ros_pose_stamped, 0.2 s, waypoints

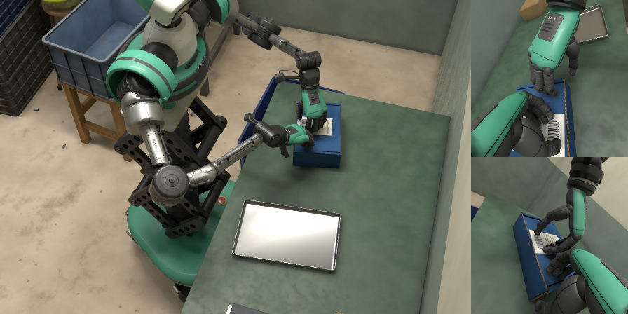R 428 -20 927, 9 13 -99, 44 88 15, 50, tips 15 14 125, 21 79 126, 4 79 125, -12 80 121, -28 82 109. L 425 83 938, -22 10 -97, -67 70 23, 33, tips 15 -22 124, 21 -71 125, 5 -69 125, -12 -72 121, -27 -74 109. Base. Camera 768 -1252 2409, -26 59 -77, 93 37 -3
right_pose: {position: {x: 0.4284, y: -0.0199, z: 0.9272}, orientation: {x: 0.230, y: 0.970, z: 0.072, w: 0.027}}
right_gripper: {position: 0.0502}
right_thumb: {thumb_x: 0.0151, thumb_y: 0.0141, thumb_z: 0.1247}
right_index: {index_x: 0.0206, index_y: 0.0794, index_z: 0.1256}
right_middle: {middle_x: 0.0044, middle_y: 0.0792, middle_z: 0.1249}
right_ring: {ring_x: -0.0122, ring_y: 0.0800, ring_z: 0.1214}
right_little: {little_x: -0.0279, little_y: 0.0821, little_z: 0.1089}
left_pose: {position: {x: 0.4255, y: 0.0831, z: 0.9381}, orientation: {x: 0.374, y: -0.919, z: -0.089, w: 0.082}}
left_gripper: {position: 0.0326}
left_thumb: {thumb_x: 0.0146, thumb_y: -0.0223, thumb_z: 0.1243}
left_index: {index_x: 0.0211, index_y: -0.0706, index_z: 0.1254}
left_middle: {middle_x: 0.0046, middle_y: -0.0693, middle_z: 0.1246}
left_ring: {ring_x: -0.0122, ring_y: -0.0721, ring_z: 0.1214}
left_little: {little_x: -0.0274, little_y: -0.0736, little_z: 0.1091}
base: {forward: 0.0000, left: 0.0000, turn_left: 0.000}

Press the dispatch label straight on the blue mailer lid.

right_pose: {position: {x: 0.4299, y: -0.0214, z: 0.9193}, orientation: {x: 0.232, y: 0.970, z: 0.063, w: 0.023}}
right_gripper: {position: 0.0512}
right_thumb: {thumb_x: 0.0152, thumb_y: 0.0142, thumb_z: 0.1247}
right_index: {index_x: 0.0201, index_y: 0.0802, index_z: 0.1251}
right_middle: {middle_x: 0.0042, middle_y: 0.0808, middle_z: 0.1256}
right_ring: {ring_x: -0.0122, ring_y: 0.0802, ring_z: 0.1215}
right_little: {little_x: -0.0279, little_y: 0.0822, little_z: 0.1089}
left_pose: {position: {x: 0.4793, y: 0.0833, z: 0.9381}, orientation: {x: 0.388, y: -0.913, z: -0.091, w: 0.086}}
left_gripper: {position: 0.0367}
left_thumb: {thumb_x: 0.0140, thumb_y: -0.0214, thumb_z: 0.1245}
left_index: {index_x: 0.0212, index_y: -0.0731, index_z: 0.1255}
left_middle: {middle_x: 0.0046, middle_y: -0.0753, middle_z: 0.1266}
left_ring: {ring_x: -0.0122, ring_y: -0.0731, ring_z: 0.1214}
left_little: {little_x: -0.0274, little_y: -0.0734, little_z: 0.1091}
base: {forward: 0.0002, left: -0.0002, turn_left: -0.001}
